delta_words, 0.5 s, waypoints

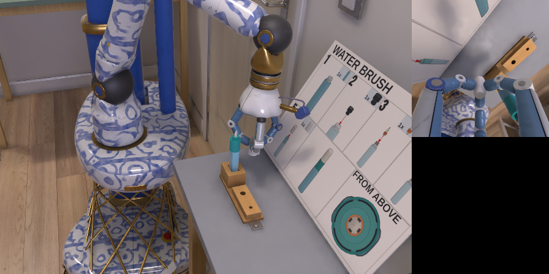R 110 559 745, -8 99 -10, -86 -12 -49, 15, tips 0 -17 132, 12 8 131, -14 7 131. Base. Camera 633, 1 58 81, 100 -1 0

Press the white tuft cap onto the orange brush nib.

R left 32 up 97 near 21 tipright 10 close 15t500516488i479488481m522488481 B500500500
